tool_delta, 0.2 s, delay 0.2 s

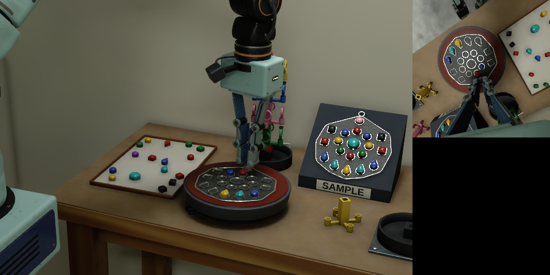R 84 499 1143, -1 100 -1, -79 0 61, 10. Base. Camera 575, 1 38 93, 100 -2 0

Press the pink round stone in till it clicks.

R500500505500500500490 B500500500
